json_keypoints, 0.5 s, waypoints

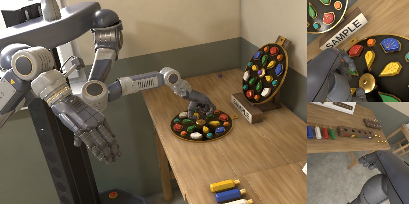R 478 -351 313, 0 0 -100, 100 0 0, 96, tips 15 -12 123, 21 106 124, 4 106 125, -13 107 122, -28 104 102. L 442 279 26, 0 0 -100, -70 -71 0, 24, tips 16 -20 107, 16 -74 108, 7 -44 74, -10 -40 66, -21 -39 59. Base. Camera 969 -790 752, -51 72 -47, 84 52 -12
{"right": {"points": [478.0, -351.1, 433.5, 419.7, -350.6, 313.6, 535.7, -350.6, 313.4], "thumb": [14.9, -12.0, 123.1], "index": [21.1, 105.6, 124.2], "middle": [3.9, 106.3, 125.3], "ring": [-12.5, 106.7, 121.6], "little": [-28.1, 104.4, 102.2]}, "left": {"points": [442.0, 279.3, 146.2, 427.0, 263.5, 26.2, 457.8, 294.6, 26.2], "thumb": [16.2, -20.2, 106.6], "index": [16.3, -73.9, 107.8], "middle": [6.6, -44.0, 73.9], "ring": [-9.8, -40.4, 66.0], "little": [-21.2, -39.0, 59.1]}, "base": [0.0, 0.0, 0.000]}

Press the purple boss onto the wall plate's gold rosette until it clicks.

{"right": {"points": [478.1, -350.5, 433.5, 420.0, -350.1, 313.6, 536.0, -350.2, 313.4]}, "left": {"points": [411.6, 415.5, 159.2, 403.2, 397.9, 39.2, 419.6, 432.8, 39.2], "thumb": [16.3, -23.4, 106.6], "index": [17.2, -68.8, 107.3], "middle": [6.6, -43.9, 73.1], "ring": [-9.8, -40.9, 65.5], "little": [-21.2, -39.3, 58.7]}, "base": [0.1, -0.1, -0.001]}
